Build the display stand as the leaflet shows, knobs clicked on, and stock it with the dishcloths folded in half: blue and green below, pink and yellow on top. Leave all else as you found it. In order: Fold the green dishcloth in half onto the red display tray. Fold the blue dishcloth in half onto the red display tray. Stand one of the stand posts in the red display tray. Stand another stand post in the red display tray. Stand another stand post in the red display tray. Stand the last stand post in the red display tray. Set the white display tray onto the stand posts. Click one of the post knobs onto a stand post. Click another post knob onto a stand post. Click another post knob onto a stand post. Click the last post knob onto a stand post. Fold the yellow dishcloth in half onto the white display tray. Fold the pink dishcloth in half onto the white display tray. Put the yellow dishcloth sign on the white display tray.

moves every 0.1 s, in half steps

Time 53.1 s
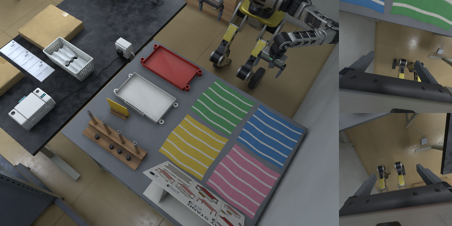C563 R555760532500600500421500562110e527716597 L625776451500600500421500562110e692733473

hold
B503500500
B512500500
B524500500
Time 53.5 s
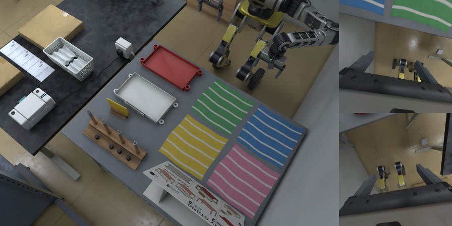C563 R553759529500600500421500562110e525716595 L623775448500600500421500562110e691733471

B535500499
B544500499
B552500500
B558500500
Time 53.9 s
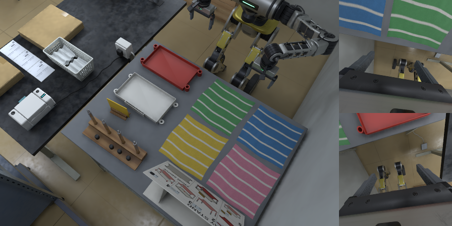C563 R540760513500600500421500562110e514716581 L610776432500600500421500562110e679733456

B562500499
B564500499
B563500499
B559500499
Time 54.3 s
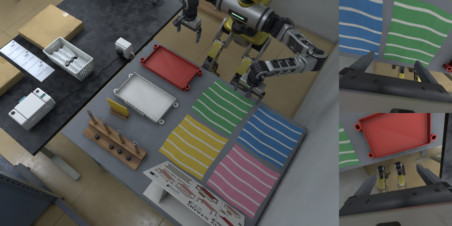C563 R525760493500600500422500562110e496716559 L594776412500600500422500562110e661733434

B554500499
B547500500
B538500500
B528500500
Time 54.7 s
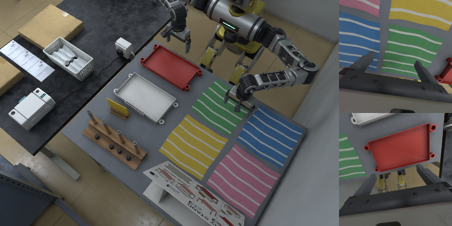C563 R510760475500600500422500562110e483716542 L579776394500600500422500562110e648733417

B517500500
hold
hold
hold
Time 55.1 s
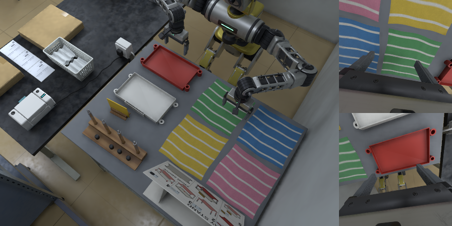C563 R509760474500600500422500562110e480716539 L578776392500600500422500562110e645733414

hold
hold
hold
R503502497500504500500 L500502500500504500500
R506506493500508500495 L503502501500508500495
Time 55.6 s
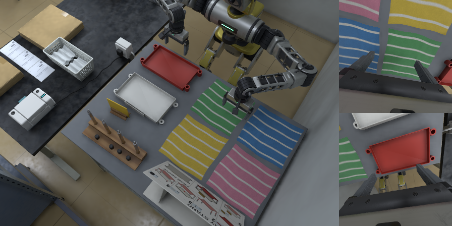C563 R509760473500600500422500562110e481716539 L578776392500600500422500563110e645733414

R512510488500514500500 L503504503500514500500
R518514482500518500495 L504506505500518500492
R525518477500524500500 L506510504500524500500
R526520474500528500495 L506510504500528500495
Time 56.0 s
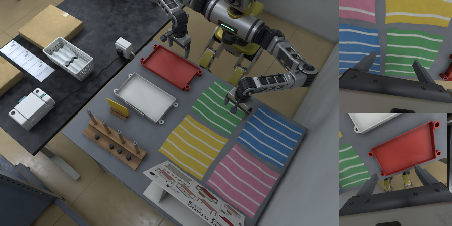C563 R513763469500600500432500573100e482715534 L579777393500600500432500573100e647734414

R526520474500530500500 L507510506500530500500
R528520473500530500495 L507510506500530500495
R528520473500528500500 L506510504500528500500
R528520473500528500495e519490473 L506510504500528500495
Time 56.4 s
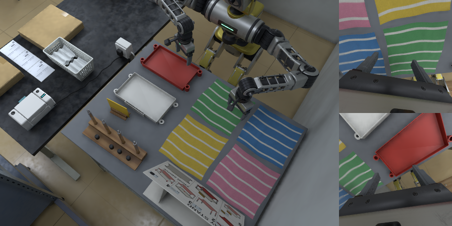C563 R519767463500600501450499587090e486714527 L580779394500600500450500587090e649736414

R526520474498528501500e522488474 L507510506500528500500
R528518473498528501495 L509510505500528500495
R528520473499528498500 L506510504500530500500
R526520474499528498496 L506510504500530500495
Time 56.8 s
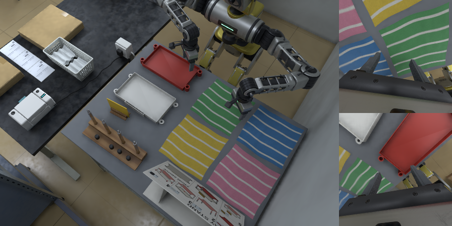C563 R525772457500600500471500596080e490712520 L582782395500600500471500596080e650737414

R526520474500530500500 L507510506500528500500
R528520473500530500495 L507510506500528500495e508498503
R528520473498528501500 L506510504500528500500
R527520476498528501495 L506510504500528500495
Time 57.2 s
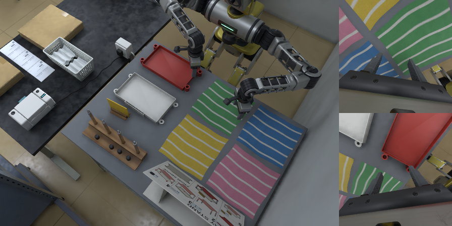C563 R531776451500600500493500600071e495712513 L583784396500600500493500600070e652738414

R526518474500528500500 L509510505502528499500
R528520473500528500495 L509510505500528500495
R528520473500528500500e530498473 L507510506500530500500
R528520473499530498495e531498474 L507510506500530500495
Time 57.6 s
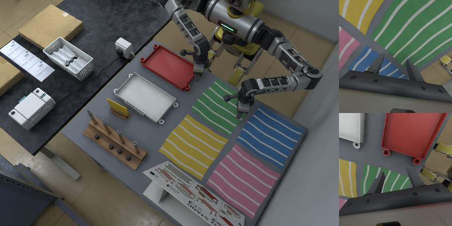C563 R536780446500600500513500599061e501713507 L585786397500600500513500599060e654740415

R526520474497530499500 L506510504500528500500
R527520476500528500495 L506510504500528500495
R528520473500528500500 L507510506500528500500
R528520473500528500495 L507510506500528500495
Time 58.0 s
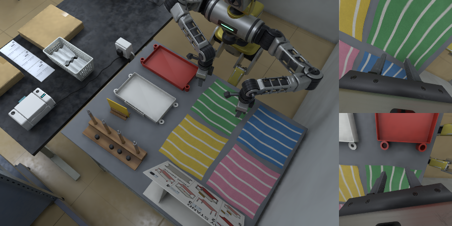C563 R543785440500600500538500593051e508714501 L586789398500600500537500593050e656741415

R524522475498528501500 L506514504500528500500
R523526477498528501500 L506518504500528500500
R521534478500520500500 L506526504500520500500
R518540482500512500496 L506532504500512500497
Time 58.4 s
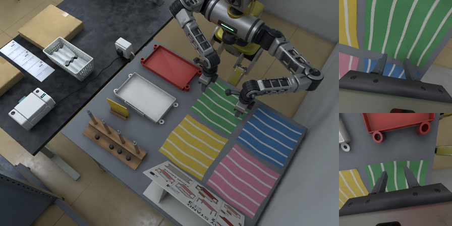C563 R549791434500600500555500584046e514717495 L588793399500600500555500584045e658743415

R513544484500508500500 L506540504500510500500
R512546486500508500500 L503542503500508500500
R510544487500506500500 L503540503500506500500
R506536489498506501500 L503534503500506500500e503502501
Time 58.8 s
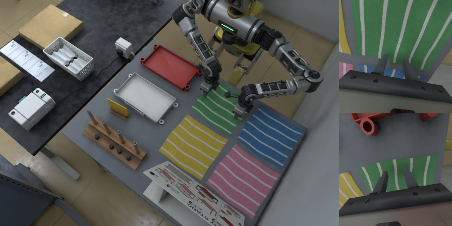C563 R551800432500600501560500580042e517723490 L588801400500600500560500580042e659747415

R506526493 L503524501
R505514496 L500514500500502500497
R503506497 L501508502500502500497
R500502500 L500502500500500500500
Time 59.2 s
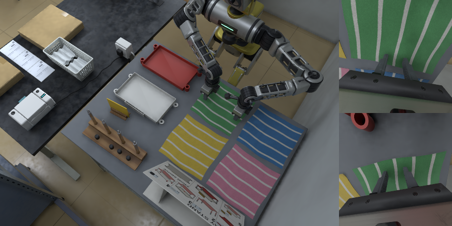C563 R552805430500600500561500579042e518725488 L589805400500600500562500579039e659747415

hold
R500500500
hold
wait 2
R500504500 L500502500
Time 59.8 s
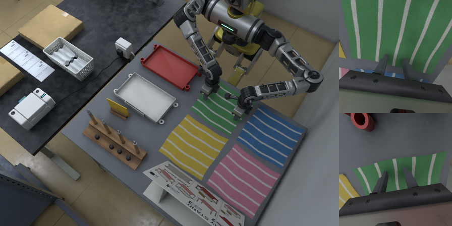C563 R552805430500600500561500579042e518725489 L589805400500600500562500579039e659747415

R500508500 L500508500
R500510500 L500512500
R500512500 L500512500
R500510500 L500510500
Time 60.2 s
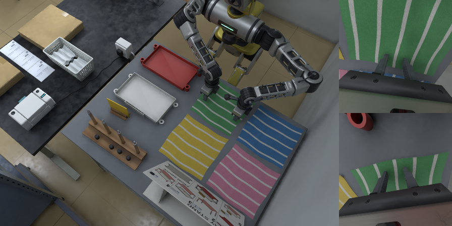C563 R552807430500600500561500579042e518726488 L589807400500600500562500579039e659747415

R500508500 L501508502
R500508500500502500497
hold
R500506500500500500500
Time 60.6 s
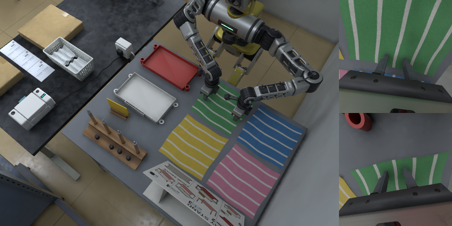C563 R552808430500600500562500579039e518726488 L589807400500600499562500579039e659747415

hold
hold
L500506500
R499504498500500500490 L500506500502500499490
R499504498500500500490 L500506500502500499490
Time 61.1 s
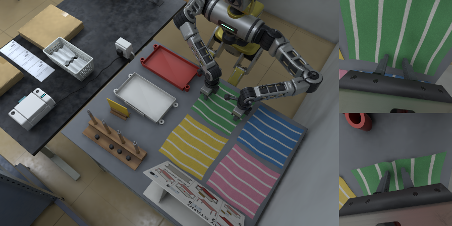C563 R552808430500600500562500579030e518726488 L589807400500600500562500579030e659747415

R499506498500500500490 L501506502500500500490
R499506498500500500490 L503506501500500500490
R498506501500500500490 L502506499502500499490
R500506500500500500490 L500506500502500499490
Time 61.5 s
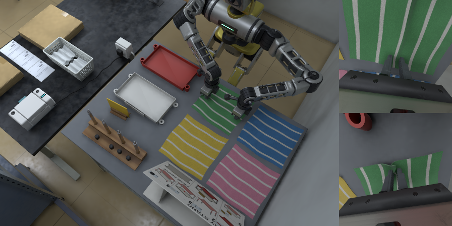C563 R552808430500600500562500578011e518726488 L589807400500600500562500579012e659747415

R498506501500500500494 L500506500500500500490
R498506501500498500494 L502506499500500500494
L502508499500500500495
R498506501501500502500
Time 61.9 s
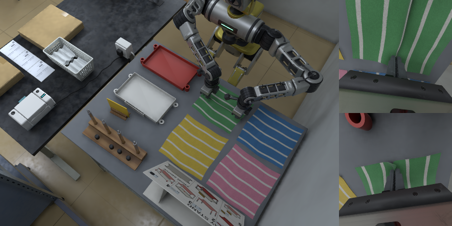C563 R552808430501600500561500579003e518726488 L589807400500600500562500579003e659748415

L501506497
hold
hold
hold
hold
R498508501
hold
R498506501
hold
hold
hold
R498508501
hold
hold
R498506501
hold
hold
hold
R498508501
hold
hold
R498506501
hold
hold
hold
R498508501
hold
hold
R498506501
hold
hold
hold
R498508501
hold
hold
R498506501
hold
hold
R498508501
hold
hold
R498506501
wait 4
R498504501 L499502498
R498500501 L501498497
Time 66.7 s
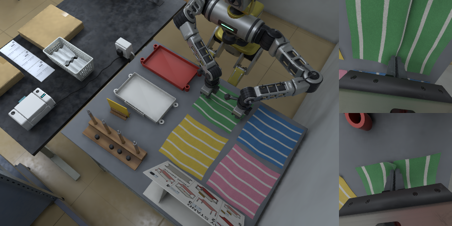C563 R552808430500600500562500579003e518726488 L589807400500600500562500579003e659748415

R498492501 L502490499
R498482501 L502482499
R497474499 L500476500
R497472499 L500472500
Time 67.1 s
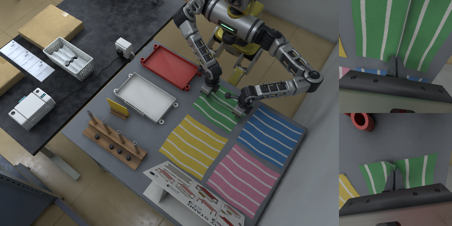C563 R552804430500600500561500579002e518725489 L589804400500600500562500579002e660747415

R498472501 L499472498
R500470500 L499472498
R500468500 L502468499502500499500
R498464501 L502464499
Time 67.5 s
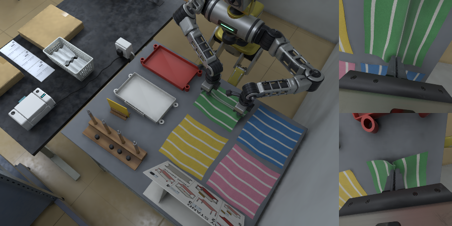C563 R552797430500600500562500579002e518722490 L589797400500600500562500579002e659745416

R498460501 L500462500
R500456500 L500458500
R500454500 L501454502
R500452500 L501452502
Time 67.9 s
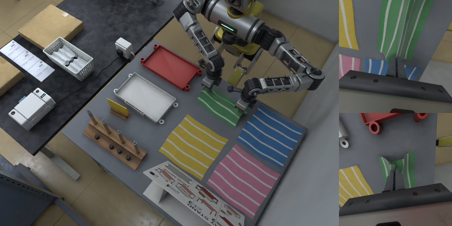C563 R552787430500600500561500579002e518718492 L589787400500600501562499579002e659742416

R497452499 L502450499e497478503
R499452498 L502450499
R500452500 L500452500
R500454500 L500454500
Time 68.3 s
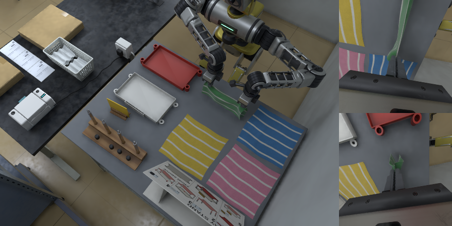C563 R552776430500600500561500579002e519715494 L589776400500600501562499579002e657738416

R497456499 L501456502
R500462500e513484505 L501464502
R500474500 L500474500
R500486500 L502484499
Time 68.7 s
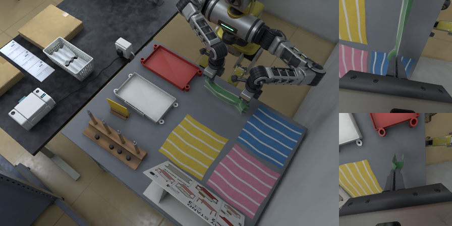C563 R552769430500600500561500579002e521712495 L589769400500600501562499579002e656735416

hold
R500498500
L500500500
hold
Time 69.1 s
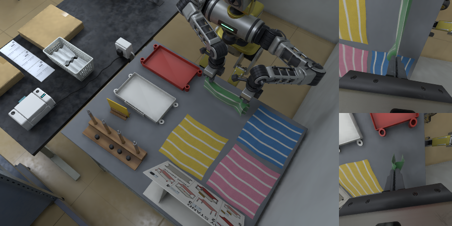C563 R552767430500600500562500579002e521712495 L589767400500600501562499579002e656735416

hold
hold
hold
hold
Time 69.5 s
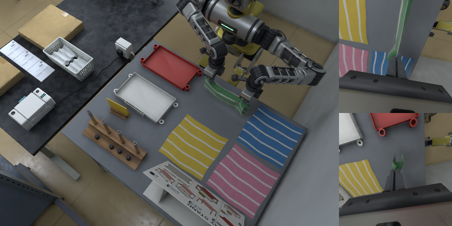C563 R552767430500600500561500579002e522712495 L589767400500600501562499579002e656735416

hold
hold
hold
hold
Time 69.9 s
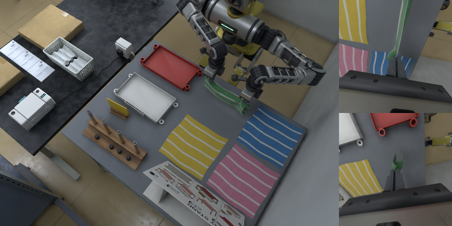C563 R552767430500600500561500579002e522712495 L589767400500600501562499579002e656735416

hold
hold
hold
hold
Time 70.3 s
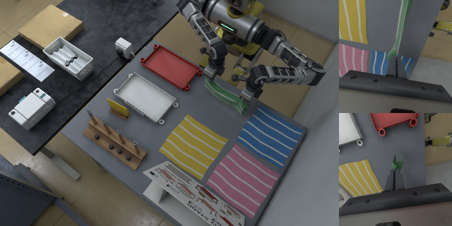C563 R552767430500600500561500579002e521712495 L589767400500600501562499579002e656735416

hold
hold
hold
hold
hold
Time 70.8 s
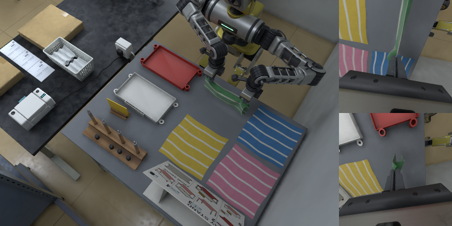C563 R552767430500600500562500579002e521712495 L589767400500600501562499579002e656735416

hold
hold
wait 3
R499500503 L498500501
R497500503 L497500503
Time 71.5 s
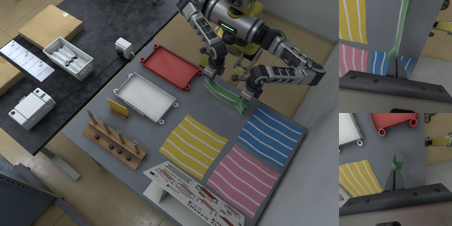C563 R552767430500600500561500579002e521712495 L589767401500600501562499579002e656735416

R493500509 L493500509
R487500516 L489500515
R480500525 L482500525
R473500535 L475500534
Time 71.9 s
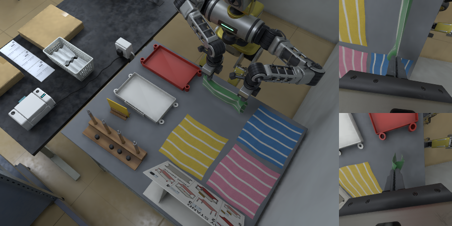C563 R549768433500600500562500579002e517710498 L587767404500600501562499579002e654734416

R466500542 L467500542
R463502546 L463502548e475482497
R460502549 L460502551500498500500e471478499
R459500552 L461500553
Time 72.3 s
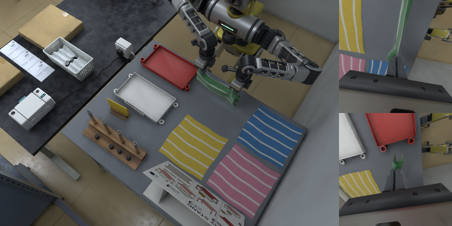C563 R541768443500600500562500579002e508707507 L579768414500600500561500579002e648731415

R459500554 L461500553
R459500554503498501500e464488549 L459502552
R459502552e467490551 L459502554
R459502552 L459500554
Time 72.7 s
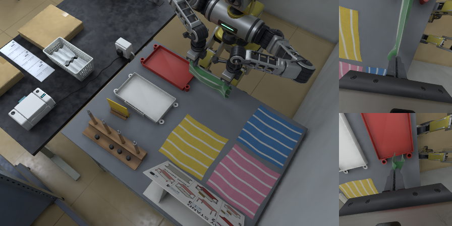C563 R532768455500600500561500579002e499705519 L570768426500600500561500579002e640727415

R459500554 L461500553
R459500554 L461502553
R459502552 L461502553500498500500e452478509
R459502552 L459500552
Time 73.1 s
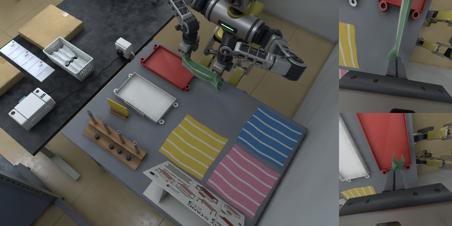C563 R523768467500600500561500579002e491705531 L561768438500600500560500580002e629723416

R459500554500498500500 L459500552
R459500552e477508559 L461502553
R459502552e480510560 L461502553
R461502553e479516559 L459500554
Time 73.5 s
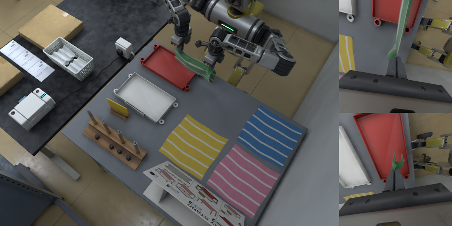C563 R514768479500600500560500580002e485708545 L552768450500600500560500580002e617720419

R459502554e481522560 L459500552
R459500552e483524559 L460500551
R459500552e483526559 L461500553499498503500
R459500552e485528558 L459500554
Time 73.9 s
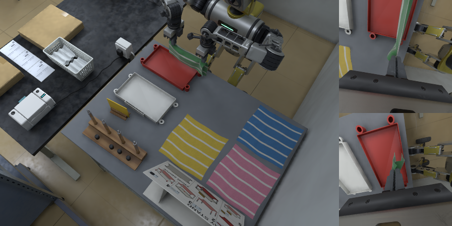C563 R505769490500600500560500580002e481714559 L543769462500600500560500580002e605717424

R460500551e489532557 L460500551
R462502548502498499500e492534553 L462500548
R466502544 L466500542
R472500537 L471500536
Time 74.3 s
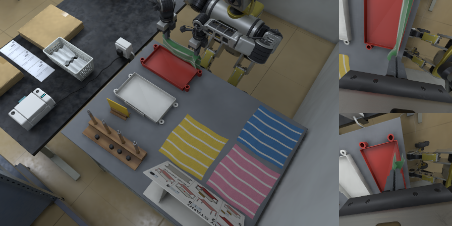C563 R497769501501600500559500581002e479721571 L535769473500600499559501580002e594715431

R478500526501500502500 L478500526
R485500517 L486500519
R491500510 L493500509
R496500506 L496500506
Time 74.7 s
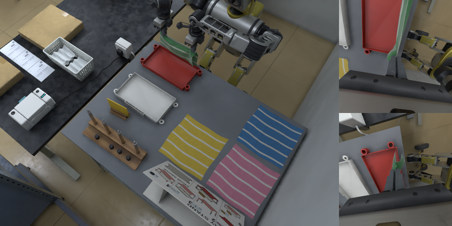C563 R493769506500600500559500581002e478725575 L532769477499600500559501580002e590715434

hold
hold
hold
hold
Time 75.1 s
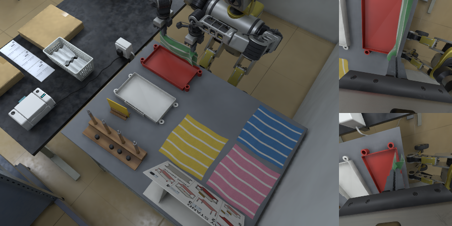C563 R493769506500600500559500581002e478725576 L531769478499600500559501580002e589715435

hold
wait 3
R498504501 L499504498
R497508499 L499508498
R498516496 L499516498
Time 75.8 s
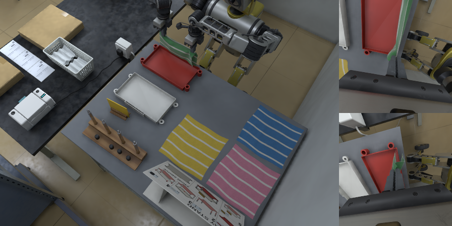C563 R493770506500600500559500581002e478726576 L531770477499600500559501580002e589715434

R498522496 L498522496501498497500e497504499
R496526495 L497528493
R495528493 L494528492
R494526490 L494526490
